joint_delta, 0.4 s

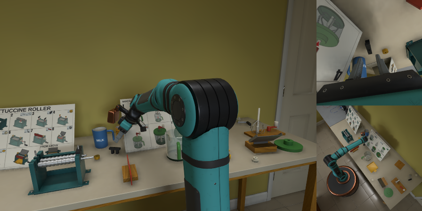R joints 11 1 105 35 60 -74, 732 -15 86, 38 43 -82, -76 65 0, 38. Base. Camera -181 274 472, 84 -49 -23, -51 -86 -3

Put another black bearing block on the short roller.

R484512522507459501500
